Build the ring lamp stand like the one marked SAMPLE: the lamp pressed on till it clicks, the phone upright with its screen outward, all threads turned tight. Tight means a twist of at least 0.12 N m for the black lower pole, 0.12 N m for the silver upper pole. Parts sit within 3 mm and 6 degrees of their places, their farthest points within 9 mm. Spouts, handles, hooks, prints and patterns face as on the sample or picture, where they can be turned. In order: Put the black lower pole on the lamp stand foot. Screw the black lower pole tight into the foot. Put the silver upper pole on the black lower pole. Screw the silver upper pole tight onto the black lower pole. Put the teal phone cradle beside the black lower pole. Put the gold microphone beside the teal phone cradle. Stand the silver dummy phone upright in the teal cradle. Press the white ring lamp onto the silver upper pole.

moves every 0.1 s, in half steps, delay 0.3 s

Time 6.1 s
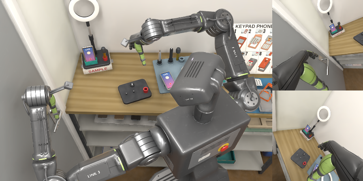C552 R492691449500600499455501589096t515488623i522605624m504606625r487602622l472603603e574657455 L407702392501600500544499410096t515512623i524395624m506394625r490460566l479461560e425702313

Rr501494471
Rl500500480
Rr501501497
R506498502t500511501i500485501m500488500r500501498l501500498 Lt500495501i500508501m500505500
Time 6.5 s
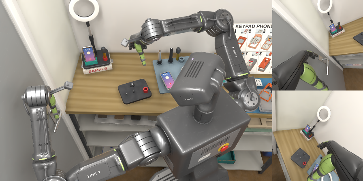C552 R492691449500600499455501589096t515488623i524605624m506606625r489540572l479538571e574657455 L407702392501600500544499410096t515512623i524395624m506394625r490460566l479461560e425702313

R511496509t500512501
R518504524t500513501i500487500m500488500 Lt500495501i500507501m500505500
R529522543500502500500t500512500i500490500m500488500 Lt500493500i500505500m500505500
R539542558t500513500i500488500m500488500 Li500505500m500505500
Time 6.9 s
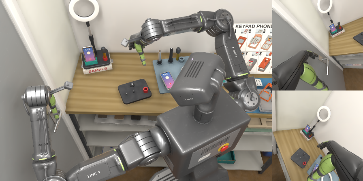C552 R492691449500600499455501589091t515493624i524597626m506600625r490540566l479539560e575658455 L407702392501600500544499410096t515510624i524399625m506396625r490460566l479461560e425702313

R545554567500502500500t500512500i500488500m500488500 Lt500495500m500505500
R547560571t500511500i500489500m500488500 Lt500494500i500504500m500505500
R547560571500502500500t500510500i500495500m500489500 Lt500493500i500504500m500505500
R546560568501504498500t500503500i500496500m500495500e551538524 Li500504500m500505500
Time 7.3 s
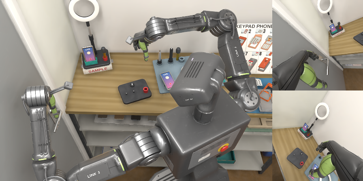C552 R498697459500600499456501590060t515509624i524582626m506585625r490540566l479539560e583664462 L407702392501600500544500410082t515502624i524407626m506403625r490460566l479461560e425701313

R545558570t500502500m500497500e550536518 Lt500494500i500504500m501505500
R547556571502502501500t500499500e551540516 Lt500494500i500504500m501505500
R550556573502502501500t500505499i500497499m500496499r500500499l500500499e552544515 Li500505500m500505500
R549554575t500503500i500499500m500499500r500499500e548540510 Lt500495500i500505500m500505500
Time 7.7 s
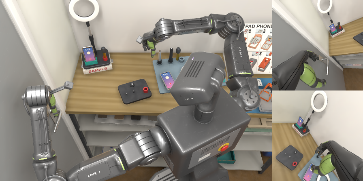C552 R507710475501600499458501591041t515518624i524574626m506574625r490540566l479539560e595673467 L407702392501600500544499410070t515495624i524411625m506408625r490460566l479461560e425702313

R548554576500502500500t500507499i500497499m500497499r500500499 Lt500495500i500505500m500505500
R548552576t500500501i500501500m500501500r500500501 Li500505500m500505500
R550548577502502501500t500499500i500501500l500500501 Lt500496500i500505500m500505500
R550546577502504501500 Lt500496500i500505500m500505500
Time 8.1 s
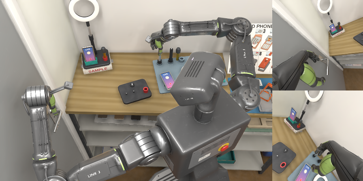C552 R517723491500600500459500591036t515521624i524572625m506572625r490540566l479539559e606682470 L407702392501600500544500410059t515489624i524417625m506415625r490460566l479461560e425702313

R550544577 Lt500496500i500505500m500505500
R550544577e524526499 Lt500496500i500505500m500505500
R549542579502502501500e520522499 Lt500496500i500505500m500505500
R544538571e512522500 Li500506500m500505500
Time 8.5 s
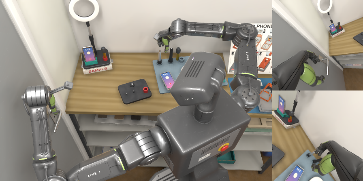C552 R527733508500600500461500592037t515521624i524572625m506572625r490540566l478539560e613690470 L407702392501600500544499410048t515484624i524423626m506421625r490460566l479461560e425702313

R537536557 Lt500496500i500505500m500505500
R526530538 Li500506500m500505500
R515520521500502500500 Lt500496500i500506500m500505500
R507512507 Lt500496500i500506500m500505500
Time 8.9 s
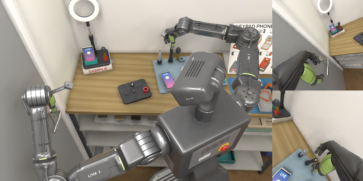C552 R536742525499600500462500592037t515521624i524572625m506573625r490540566l478539560e617695470 L407702392501600500544499410037t515480624i524430626m506427625r490460566l479461560e425702313

R503506499 Lt500496500i500506500m500505500
Lt500496500i500506500m500505500
R503498499 Lt500496500i500506500m500505500
Lt500496500m500505500
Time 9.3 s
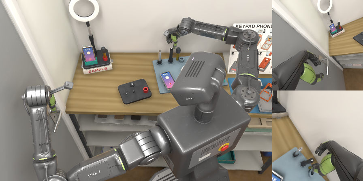C552 R538747529500600500463500593037t515521624i524572625m506573625r490540566l478539560e617697470 L407702392501600500544499410026t515476624i524437626m506433625r490460566l479461560e425702313

Lt500496500m500505500
Lt500496500m500505500
Lt500495500m500504500
Lt500495500
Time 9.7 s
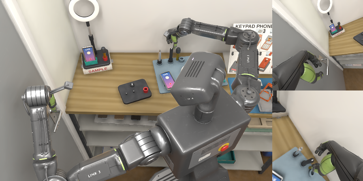C552 R538747529500600500463500593037t515521624i524572625m506573625r490540566l478539560e617697470 L407702392501600500544500410016t515471624i524443626m506439625r490460566l479461560e425702313

R504496498 L505496496t499495500
L507496497t500499500i500501500m500501500
Lt500494498i499504498m500503498r500500499l500500499
Lt500498500i500501500m500500499r500499500
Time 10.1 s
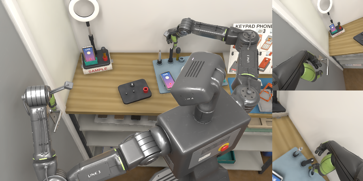C552 R538747529500600500463500593037t515521624i524572625m506573625r490540566l478539560e617697470 L407702392501600500544499410008t516466624i524443626m506443625r490460566l479461560e425702313

Li500499500m500499500
Ri500501500
R498506496t500505500i500498500m500498500r500500499l501500499 Ll500500501
R493516493501500503500t500502500
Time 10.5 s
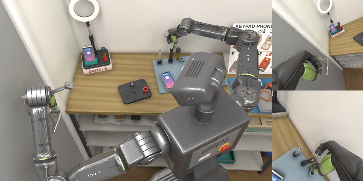C552 R538747529499600500463500593037t515521624i524572625m506573625r490540566l478539560e617697470 L407702391501600500544499410002t515462624i523445625m506445624r490460566l479461559e425702313

R495534492t500506500 Lr500501500
R499548494t500502500i500497500m500497500
R502554497t500508500i500491500m500492500
R501550498t500504499i500498500m500498500e493518503
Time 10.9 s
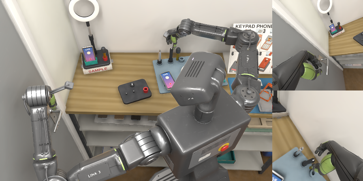C552 R537749528498600500463499593032t515524624i524571625m506571625r490540566l479539559e616698471 L407702391501600500544499410004t515463624i524444625m506444625r490459566l479461560e425702313

R503536499t500502500i500498500m500498500r500500501e497510501
R503520499t500503500i500496500m500496500
R504508498t500502500i500496500m500496500
Rt500503500i500495500m500496500
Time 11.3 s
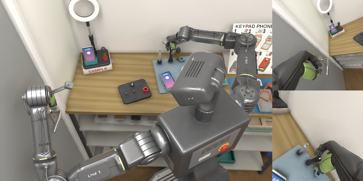C552 R537761528499600500463500593021t515530624i524566625m506566625r490540566l479539559e616702471 L407702391501600500544499410004t515463624i524444625m506444625r490460566l478461560e425702313

Rt500499500i500499500m501500500
R503500499t500506498i499497499m500497499r500500498
Rt501513496i499494498m500494497r500500497l500500498
Rt501517495i499492498m499491497
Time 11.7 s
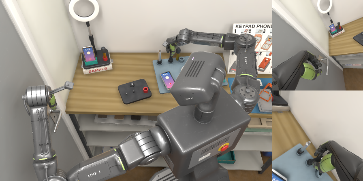C552 R537762528498600500463499593016t515531624i524562625m506563625r490540566l479539559e616703471 L407702391501600500544499410004t515463624i524444625m506444625r490460566l478461560e425702313

R501496498i499494498r500500497l501500497
R501484498m500490496r500500497
R501472498t500510497m500489496l501501497
R503468499t499507498i500499500m500490496r500500497
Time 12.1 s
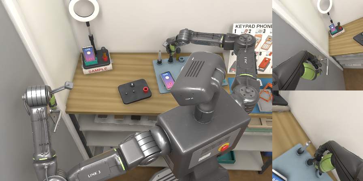C552 R537763528498600500463499593009t516536623i523556624m506563625r490540564l479539557e616703471 L407702391501600500544499410004t515463624i524444625m506444625r490460566l478461560e425702313

R503470499t499508497l500500498
R503480499t499511497m500490496r500501497l500500498
R503490499t499513496i500497499m500489496l500500498
Rt499514495m500489495r500501498
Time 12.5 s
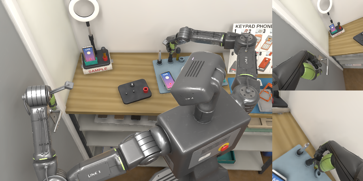C552 R537758528498600500463499593009t516536623i523556624m506563625r490540560l479540554e616701471 L407702391501600500544499410004t515463624i524444625m506444625r490460566l478461560e425702313

R503496499i499496499m499487495r500501498l500501499
Rt499512496i499498499m499489496l500501499
Rt499510497i499499500m499490497r499501499
Rt498509498m500491497r499501499l500501499
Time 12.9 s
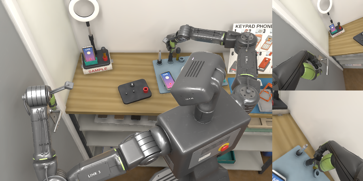C552 R537756528498600500463499593008t516536623i523555624m507563626r490541558l479540552e616701471 L407702391501600500544499410004t515463624i524444625m506444625r490460566l478461560e425702313

R500490496500496500500t498508497 L503506495
R497480491500490500500t498506498i501500500m500492497r500502499 L505518492503502499500
R482474476498480499500t498504498i501502500m500493497 L507546493506504499500
R465472458498472499500t499503499i501503501m500494497r500501500 L510576495508504498500
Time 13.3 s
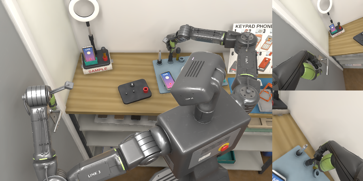C552 R537756528498600500463499593009t516536624i523555624m506563626r490542556l478541551e616700471 L407702391501600500545499410004t515463624i524444625m506444625r490460566l478461560e424703313

R453478448498466499500t499502499i500502500r500500501l500500501e486488503 L517596504510504499500
R451486447497464501500t500506499i499499500m499493497e486490503 L523600512509504501500
R451490447497462501500t500510497i499497499m499492497 L530596524509504501500
R452492450499462502500t501514496i499496499m499491496 L537592536509504501500
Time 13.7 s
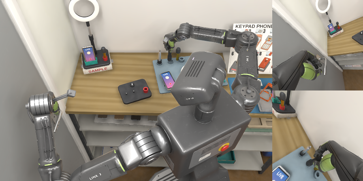C552 R531751522499600499448500585011t515534624i524557624m507562626r490543556l478542551e615698471 L409714391502600505542504409004t515463624i524444625m506444625r490460566l478461560e426726317

R454494454499462502500t500512496r500500499 L543586544507504500500
R453494455500462500500t500510497l501500499 L547578552506504502500
R452494460500464500500t500509497i500499500m500492497 L551568557508504503500
R454496461499464502500t500508498 L557562563508504503500
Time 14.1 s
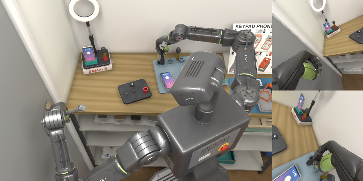C552 R520750511500600498426501567009t515535624i523555624m506562626r490543557l478542552e611698472 L415735397501599512540510409004t515463624i524444625m506444625r490460566l478461560e435746319

R455496463499464502500i501500500 L561554568508504503500
R455496463499462502500t500507498m499493497e465502503 L564546570508504503500
R456496465499462502500t500505498i500501500 L568538572508502503500
R457494467502462501500t499504499i500502501m499494498l500500501 L570532572506502502500
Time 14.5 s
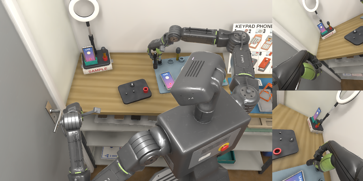C552 R510749502500600498410501545009t515534624i523555624m507562626r490543556l478542551e605700473 L426750410500599516537515408004t515463624i524444625m506444625r490460566l478461560e440754322

R457494467502464501500t499503499r500500501 L572526573505502503500e523530565
R457496470499464502500t499506498i500501500m500493497 L575526572505502503500e533536571
R459496471501462503500 L578524572507502504500
R461498472502462501500t500506499i500499500 L579522570504502505500
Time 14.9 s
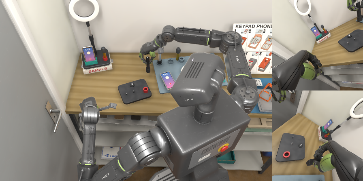C552 R500748495500600498402500518011t515534624i523556624m506562626r490543556l478542551e596701474 L440759426499598520535519408004t515463624i524444625m506444625r490460566l478461560e442761334

R459496471502462501500t500508498i500499500 L583518568504500505500
R458496473502464501500t500511497i499497499m500492497 L584518566504500505500
R461500475502464501500t500510497i500498499r500500499 L583522563504502505500
R463500476502464501500t499507498i500499500m500493498l500500499 L581524559503502507500
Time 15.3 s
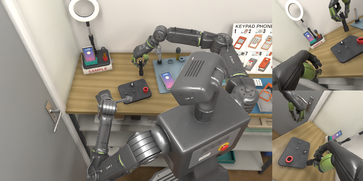C552 R490748489500600498401499490011t515533624i523556624m506561625r490543557l478542552e585704473 L456764442496597524533524409004t515463624i524444625m506444625r490460566l478461560e450768350

R466506478502464501500t499506498i500501500m499494497 L571528546
R471510482502468501500t499505499i500502501l501500500 L555532533502500504500
R482514488502476501500t499503500m500495498r500500501l501499501 L534528517
R491514492502484501500t499504499m500495498r500499502l501499502 L516520505
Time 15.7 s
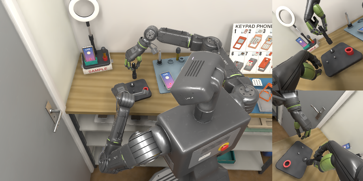C552 R481748484499600499407499463009t515534624i523555624m507562626r490543556l478542551e572707470 L473769456493596525531527409004t515463624i524444625m506444625r490460566l478461560e461772363

R498516496500492500500 L504512500
R501516498t499504499i500501500r500499502l500500502
R503512499t500503499m500496499r500500502l500500502 L501500498
R503504499502500501500t500502499m500497499r500500503l500499502 L501498498499500502500
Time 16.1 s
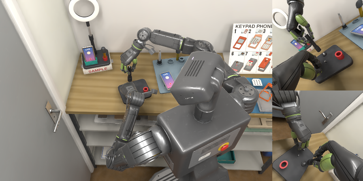C552 R478752482498600499414498449011t515533625i523557625m506562625r490542558l479541552e566709468 L479775459491596526531528409004t515463624i524444625m506444625r490460566l478461560e465774364

Ri500501500r500499503l501499502
R502498497l501499502
Rt500506499i500499500m500496498
Rt500510497i500497499m500494497r499501498l500501499
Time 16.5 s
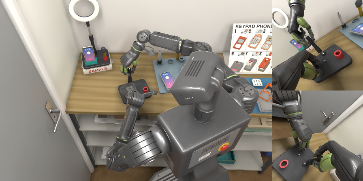C552 R478754482498600499414498448012t515532624i523557625m506562626r490542560l478540555e566710468 L479776459491596526531527409004t515463624i524444625m506444625r490460566l478461560e465774364

Rt501512497i500496499m500493497r500500497l500500498
Rt500510497
Rt500508498i500499500r500501497l500501498
Rt499506498m499493498r500501497l500501498
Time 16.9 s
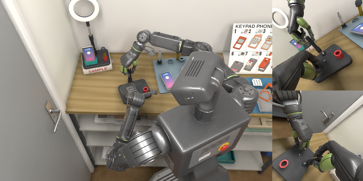C552 R478754482498600500414498448010t515534624i523556624m507562625r490541561l479540555e566710468 L479776459491596526531527409004t515463624i524444625m506444625r490460566l478461560e465774364

Rt499505499i500501500m499494498 L500498500
Rt499504499i500502500r500501499l500501499
Rt499502500m500495498r500500501l500500501 L501498498
Ri500502501m500496498r500500502
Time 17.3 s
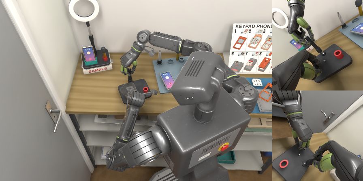C552 R478754482498600500414498448009t516534624i523555624m506562626r490542558l478541553e566710468 L479776459491596526531527409004t515463624i524444625m506444625r490460566l478461560e465774364

R505498496r500499503l501499503
R509498494498500499500t499503499i500501501m500497499r500499503
R512502493t499502499i500501500r500499503l501499503
R512504493r500500503
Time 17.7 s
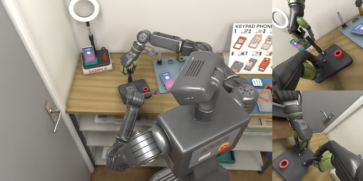C552 R478754482498600500414498448012t515533625i523557625m506561626r490542558l478541553e567710468 L479776459491596526531527409004t515463624i524444625m506444625r490460566l478461560e465774364

R509506497
R507506497t500503499l500500501
R502508497t500506499i500499500m500496499
R501506498t500508498i500498499m500496498r499500499l500500499
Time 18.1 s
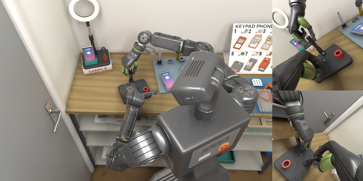C552 R479755481499600499414498448013t515532625i523558625m506561626r490541562l479540556e569711469 L479776459491596526531527409004t515463624i524444625m506444625r490460566l478461560e465774364

R501504498m500495498r499500497l500500498
R503500499500500500500t499505499i500499500
Rt499504499l500501498
Rr500501499
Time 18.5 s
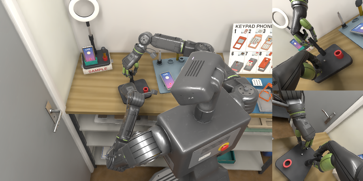C552 R480757481499600499414498448011t516534624i523557624m507562626r490541562l479540556e569712469 L479776459491596526531527409004t515463624i524444625m506444625r490460566l478461560e465774364

Rm499495498
R503500499500510500500t499502499i500501500m499496498l501500500 L503500499
R504500500498530499500r500499501l501499501e525494509 L501506498
R503500502500550500500t499501500m500497499r500499502l501499502e541480514 L501512498
R506500502500566500500t499503499m500495498r500499502e547464516 L501514498
